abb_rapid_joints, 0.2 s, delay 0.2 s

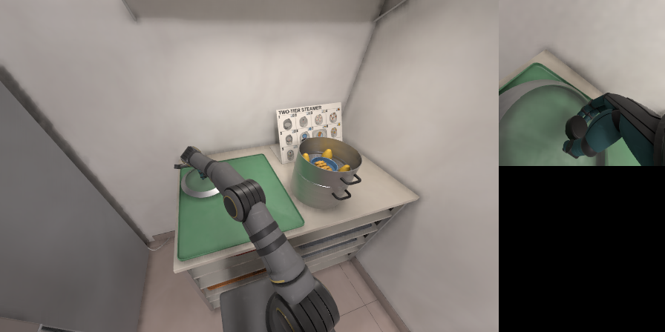R joints -17 55 12 49 -42 53 60, 665 185 52, 0 0 -100, 94 -33 0, 41, tips 13 12 105, 18 65 106, 3 65 105. Torso joints 436. Base. Camera 22 136 618, 73 -21 -65, -27 -96 0
MoveAbsJ [-17.2,54.9,11.7,49.5,-42.3,53.4,60.3], vmax, fine, tool0;
g_MoveTo 40.8;
Set_thumb [12.9,11.7,104.8];
Set_index [17.6,65.4,105.5];
Set_middle [3.3,64.8,105.5];
Set_torso [436.4];
Set_base [0.0,0.0,0.0];

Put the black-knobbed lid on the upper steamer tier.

g_MoveTo 17.2;
Set_thumb [14.0,29.9,102.0];
Set_index [17.7,50.5,102.9];
Set_middle [3.2,55.8,103.8];
